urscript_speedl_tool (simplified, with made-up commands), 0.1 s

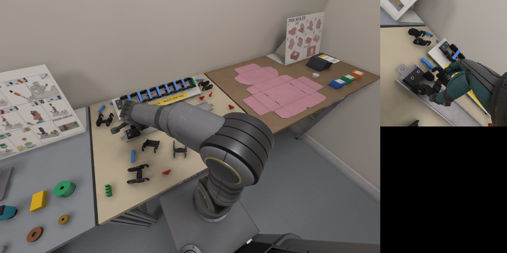R -235 461 384, -5 100 9, -45 -10 89, 51, tips 13 5 105, 18 69 105, 4 70 105. Base. Head -27 52. Camera 1375, 0 78 62, 100 0 0

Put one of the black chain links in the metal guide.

speedl(in_tool([-0.008, 0.011, 0.015, 0.07, 0.04, 0.01]), a=5)
rq_move(140)
set_thumb([0.000, 0.000, 0.000])
set_index([0.000, 0.000, 0.000])
set_middle([0.000, 0.000, 0.000])
set_base([0.000, 0.000, 0.00])
set_head([0.00, 0.00])
